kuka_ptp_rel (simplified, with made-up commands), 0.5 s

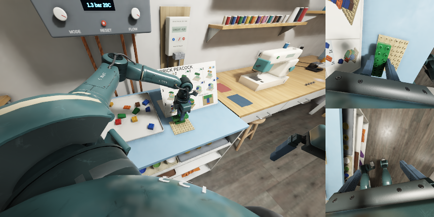R joints 99 41 -86 114 -80 96 -106, 394 -135 1008, 0 0 -100, 0 -100 0, 110. L joints 93 51 -111 92 -89 70 11, 488 286 834, 0 0 -100, -49 -87 0, 31. Torso joints 364. Base. Head 43 42. Camera 90 57 1299, 54 51 -67, 68 -73 0

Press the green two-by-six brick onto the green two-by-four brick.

L: PTP_REL {A1 -0.94, A2 -0.23, A3 -0.15, A4 -0.58, A5 -0.43, A6 -0.86, A7 0.33}
L: GRIP(0.0)
